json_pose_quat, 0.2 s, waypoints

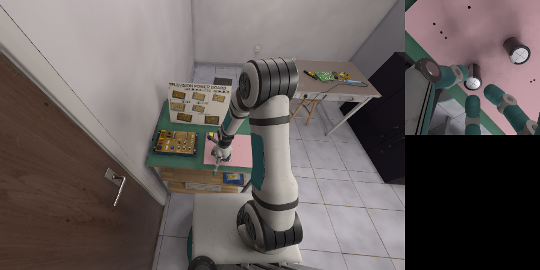R 443 67 56, 0 0 -100, -10 -99 0, 27, tips 0 -21 147, 113 -37 129, 13 17 147, -12 18 147, -111 -36 131. Base. Camera 15 186 897, 58 -1 -82, -2 -100 0
{"arm": {"position": [0.443, 0.067, 0.056], "rotation": [0.001, -0.999, 0.050, -0.001], "gripper": 0.027, "thumb": [0.000, -0.021, 0.147], "index": [0.113, -0.037, 0.129], "middle": [0.013, 0.017, 0.147], "ring": [-0.012, 0.018, 0.147], "little": [-0.111, -0.036, 0.131]}, "base": [0.000, 0.000, 0.000]}

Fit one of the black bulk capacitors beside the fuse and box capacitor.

{"arm": {"position": [0.443, 0.067, 0.045], "rotation": [0.001, -0.999, 0.051, -0.001], "gripper": 0.022, "thumb": [0.000, -0.018, 0.147], "index": [0.113, -0.036, 0.129], "middle": [0.011, 0.015, 0.147], "ring": [-0.010, 0.014, 0.147], "little": [-0.113, -0.037, 0.128]}}
